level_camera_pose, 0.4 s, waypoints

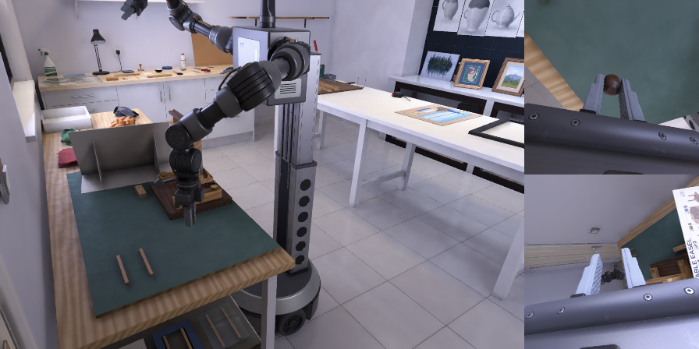R -553 21 1530, -27 51 -82, -26 78 57, 30. L -217 603 919, -1 100 0, 14 0 99, 23. Base. Camera 736, 1 43 90, 100 -1 0
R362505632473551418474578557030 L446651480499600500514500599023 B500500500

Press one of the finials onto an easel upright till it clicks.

R362505633 L445609489500600500557500582000
